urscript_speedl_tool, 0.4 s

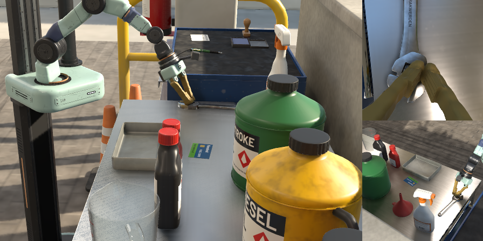R 34 587 1566, 47 86 -18, -37 1 -93, 0. Camera 1517, 1 39 92, 100 -2 0

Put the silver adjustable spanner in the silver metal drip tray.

speedl(in_tool([0.045, 0.014, -0.038, -0.13, 0.07, 0.20]), a=5)
rq_move(138)
